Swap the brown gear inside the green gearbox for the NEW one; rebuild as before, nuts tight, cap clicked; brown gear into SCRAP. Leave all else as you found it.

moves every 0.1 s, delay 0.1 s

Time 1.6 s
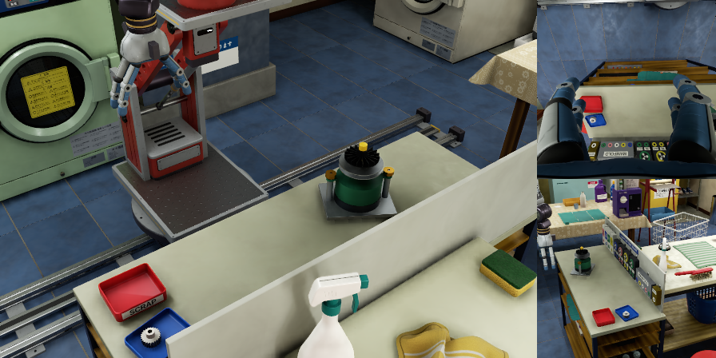C537 R439653520500600500581500558126t518426647i518574647m482574647r482426647e448511572

hold
R506501500t500504500i500496500m500496500r500504500
R516502500500501500500t500507500i500493500m500493500r500507500
R532504499500502500500t500510500i500491500m500491500r500509500
R546506499500503500500t500510500i500490500m500490500r500510500
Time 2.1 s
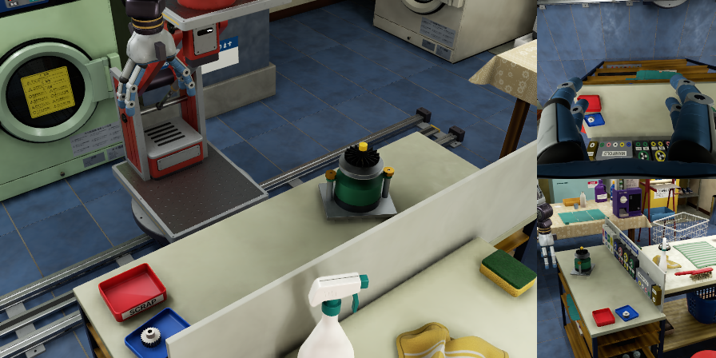C537 R444653520500600500582500558120t518432647i518568647m482568647r482432647e450511572

R557507498500504500500t500508500i500490500m500490500r500510500
R561508498500504500500t500506500i500489500m500489500r500511500
R562508498500504499500t500505500i500489500m500489500r500511500
R563508498500504499500t500506500i500489500m500489500r500511500
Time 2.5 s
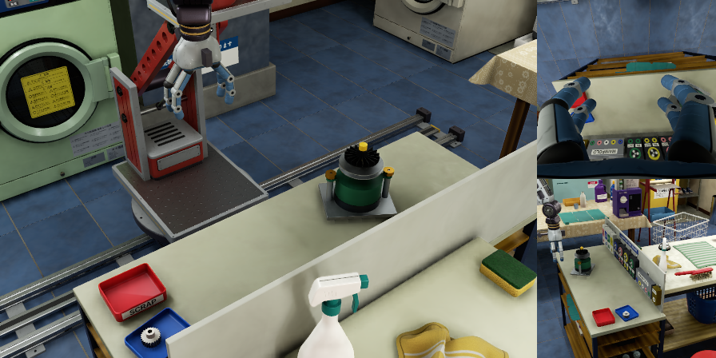C537 R468657520499600500585501553096t518442647i518555647m482555647r482445647e463513569

R563507498500504499500t500507500i500491500m500491500r500509500
R563508498500503499500t500508500i500496500m500496500r500504500
R560507499500503499500t500508500i500497500m500497500r500503500
R558507499500504500500t500501500i500493499m500493499r500507499
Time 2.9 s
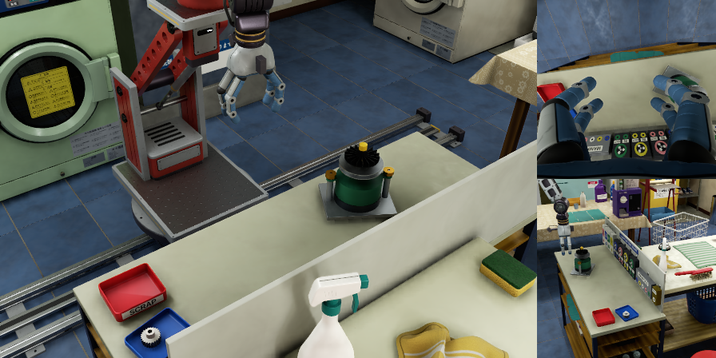C537 R495660519500600500587500548078t518451647i518546647m482546647r482454647e478516568

R547506499t500512499i500474496m500474496r500526496
R533505499500502499500t500499500i500501500m500501500r500500499
R518502500t500501500i500507501m500507501r500493501
Ri500513501m500513501
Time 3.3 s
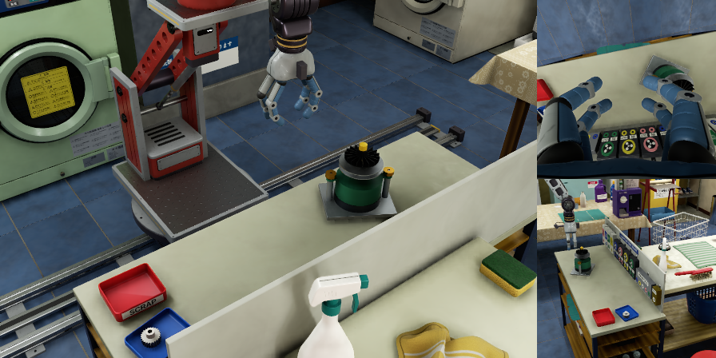C537 R512662519500600500589500545062t518457647i518535646m482535646r482466646e490521567

hold
Rr500498500
hold
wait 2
R508497500500501500500t500502500i500498500m500498500r500502500
